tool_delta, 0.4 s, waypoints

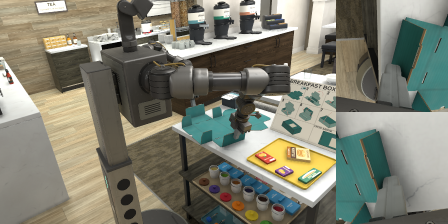R 284 664 1109, -12 95 28, 38 30 -87, 0. L 108 665 1506, 13 95 -28, 39 -31 -87, 0. Base. Camera 719, -4 41 91, 99 10 0

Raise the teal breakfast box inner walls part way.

R500506537497500500501 L500494536504499500501 B500500500
